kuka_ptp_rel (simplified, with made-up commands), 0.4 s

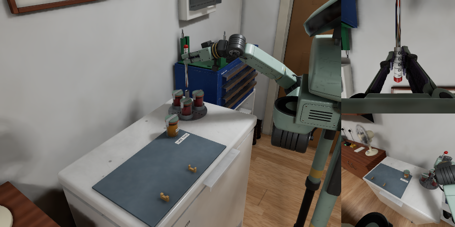R joints 96 87 -50 125 -114 70 -140, 701 -270 282, 92 -19 -34, 21 98 0, 17. Torso joints 582. Base. Camera 256 806 659, 40 -77 -50, -90 -43 -6

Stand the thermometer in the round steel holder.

PTP_REL {A1 1.33, A2 -3.03, A3 -2.80, A4 2.84, A5 -3.01, A6 -1.18, A7 0.49}
GRIP(11.7)
